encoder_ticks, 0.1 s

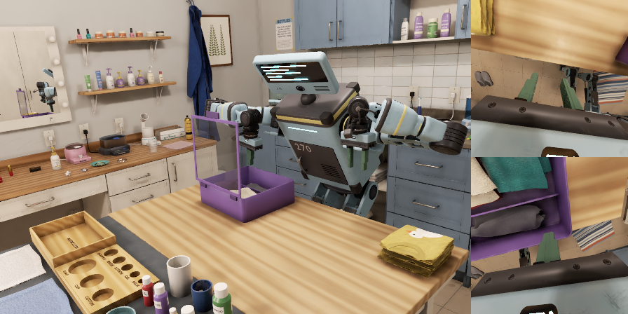R joints 135 37 -94 130 -76 93 -89, 365 -143 134, -1 -11 -99, 1 -99 11, 0. L joints 138 89 -77 140 115 -110 55, 290 366 201, 1 1 -100, 0 -100 -1, 45. Torso joints 367. Base. Camera 1379 1113 619, -57 -77 -27, -79 61 -7
3589,2470,984,3522,1181,3105,1037,0,3623,3059,1174,3642,3353,802,2676,45,367,0,0,2048

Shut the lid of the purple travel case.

3589,2470,984,3521,1182,3105,1037,0,3622,3059,1173,3641,3353,802,2676,45,367,1,0,2048
